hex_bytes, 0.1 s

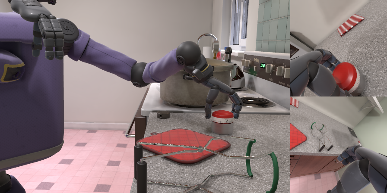R -212 16 586, 0 100 0, 65 0 -76, 83, tips 17 -11 104, 26 92 107, 7 92 107. L 224 201 788, 1 100 -1, -100 1 -10, 64, tips 16 -2 106, 26 -82 107, 7 -82 107. Camera 254, 0 19 98, 100 0 0

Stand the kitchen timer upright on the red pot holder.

800800800800800800000800800800800800800800800800807801800800800800223800800800800800800800800800
